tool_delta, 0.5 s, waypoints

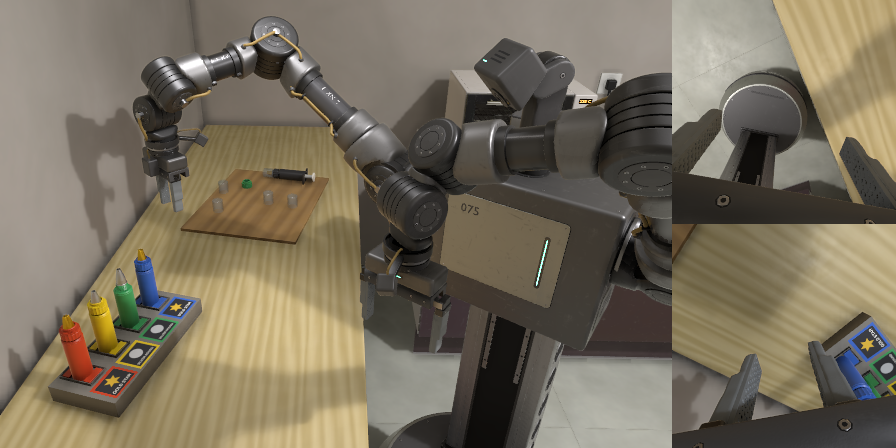R -361 542 1049, 0 100 -1, 70 -1 -71, 45. L 105 529 622, 0 100 0, -79 0 62, 110. Base. Camera 742, 1 49 87, 100 -1 0

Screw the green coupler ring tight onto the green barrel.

R662385544500501470500 L500500500500500500500 B500500500
